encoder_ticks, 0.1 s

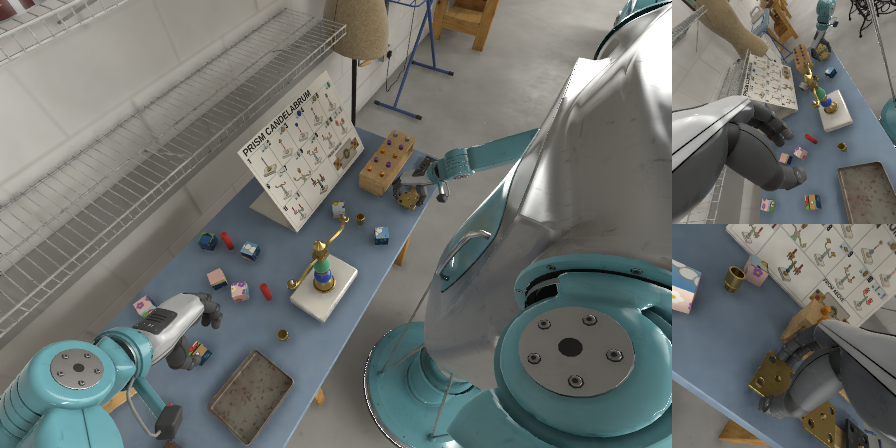R joints -12 36 -26 85 -1 -27 45, 317 -324 29, 0 0 -100, 100 -1 0, 52, tips 15 12 125, 24 79 125, 6 79 125. L joints 48 75 -54 101 108 -62 -56, 402 339 362, 0 0 -100, -34 94 0, 41, tips 15 -19 124, 24 -74 125, 7 -75 125. Torso joints 499. Base. Camera 145 347 875, 31 -46 -83, -85 -52 -3
1916,2459,1747,3020,2040,1744,2555,52,15,12,125,24,79,125,6,79,125,2594,2900,1436,3198,3282,1340,1412,41,15,-19,124,24,-74,125,7,-75,125,499,0,0,2048

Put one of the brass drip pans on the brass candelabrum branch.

1919,2518,1721,3109,2065,1687,2578,38,16,36,121,22,65,123,6,67,122,2594,2899,1435,3197,3282,1340,1412,41,15,-18,124,24,-74,125,7,-75,125,500,0,0,2048
